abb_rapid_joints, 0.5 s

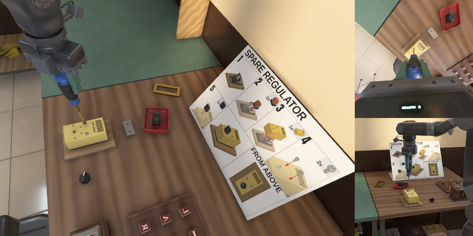R joints 46 20 75 0 85 169, 334 -374 969, 0 0 -100, -56 -83 0, 32. Torso joints 274. Camera -70 -470 1363, 52 -27 -81, -30 -95 12
MoveAbsJ [45.7,20.3,74.8,0.0,84.5,168.5], vmax, fine, tool0;
g_MoveTo 31.5;
Set_torso [274.1];

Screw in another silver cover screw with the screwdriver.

MoveAbsJ [45.8,20.2,74.0,0.2,85.7,138.5], vmax, fine, tool0;
g_MoveTo 22.3;
